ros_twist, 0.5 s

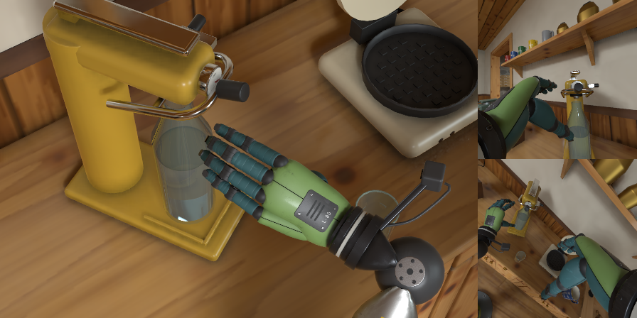R 462 0 505, 0 0 -100, 93 36 0, 96, tips 15 -12 123, 21 106 124, 4 106 125, -13 107 122, -28 104 102. L 581 287 291, 89 19 -41, -21 -63 -75, 96, tips 15 13 123, 21 -106 124, 4 -107 126, -13 -107 121, -28 -105 102. Camera 99 510 1042, 53 -22 -82, -40 -92 -1

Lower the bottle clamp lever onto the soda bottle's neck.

right_twist: {linear: {x: 0.000, y: 0.000, z: 0.000}, angular: {x: 0.00, y: 0.00, z: 0.00}}
right_gripper: {position: 0.096}
right_thumb: {thumb_x: 0.000, thumb_y: 0.000, thumb_z: 0.000}
right_index: {index_x: 0.000, index_y: 0.000, index_z: 0.000}
right_middle: {middle_x: 0.000, middle_y: 0.000, middle_z: 0.000}
right_ring: {ring_x: 0.000, ring_y: 0.000, ring_z: 0.000}
right_little: {little_x: 0.000, little_y: 0.000, little_z: 0.000}
left_twist: {linear: {x: 0.071, y: -0.042, z: 0.042}, angular: {x: 0.60, y: 0.24, z: -0.12}}
left_gripper: {position: 0.096}
left_thumb: {thumb_x: 0.000, thumb_y: 0.000, thumb_z: 0.000}
left_index: {index_x: 0.000, index_y: 0.000, index_z: 0.000}
left_middle: {middle_x: 0.000, middle_y: 0.000, middle_z: 0.000}
left_ring: {ring_x: 0.000, ring_y: 0.000, ring_z: 0.000}
left_little: {little_x: 0.000, little_y: 0.000, little_z: 0.000}
